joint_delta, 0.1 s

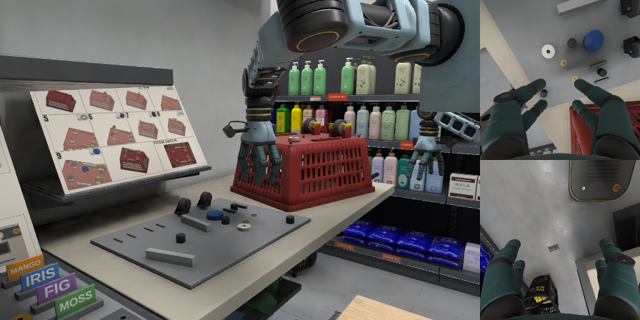R joints -11 15 7 126 17 -115 -87, 334 -301 47, 0 0 -100, 0 100 0, 112, tips 19 -66 131, 19 66 131, -19 66 131, -19 -66 131. L joints 82 100 -99 124 -99 74 23, 326 414 122, 0 -1 -100, 100 -3 0, 40, tips 19 28 131, 19 -28 131, -19 -28 131, -19 28 131. Torso joints 742. Base. Camera -363 887 303, 84 -51 -17, -52 -85 0

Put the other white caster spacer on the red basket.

R501499500498498501499500 L494540417469461418299501t500500500i500500500m500500500r500500500 B500500500
